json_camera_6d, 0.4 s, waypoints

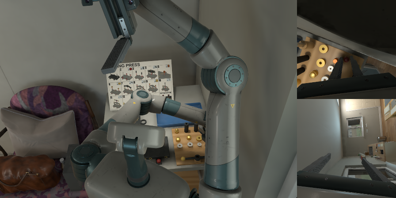R -89 -111 464, -16 60 -79, 29 79 54, 128. L 340 275 1524, 19 68 71, 53 53 -66, 30. Base. Camera 2119, -7 -75 -66
{"right": {"position": [-0.089, -0.111, 0.464], "rotation": [-0.944, 0.141, 0.297, 0.288, 0.791, 0.540], "gripper": 0.128}, "left": {"position": [0.340, 0.275, 1.524], "rotation": [0.823, -0.504, 0.263, 0.535, 0.529, -0.659], "gripper": 0.030}, "base": [0.000, 0.000, 0.000]}

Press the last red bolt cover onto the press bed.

{"right": {"position": [-0.089, -0.111, 0.464], "rotation": [-0.944, 0.141, 0.297, 0.288, 0.791, 0.540], "gripper": 0.128}, "left": {"position": [0.338, 0.271, 1.522], "rotation": [0.821, -0.505, 0.267, 0.538, 0.527, -0.658], "gripper": 0.000}, "base": [0.000, 0.000, 0.000]}
